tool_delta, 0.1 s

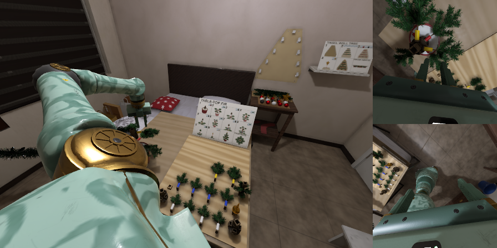R 384 187 -130, 0 100 0, 52 0 -85, 110. L -241 442 597, -4 100 -1, 95 4 32, 28. Base. Head 59 36. Camera 731, 0 59 81, 100 0 0

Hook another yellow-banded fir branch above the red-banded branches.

R500500500 L461550505499499511500 B500500500
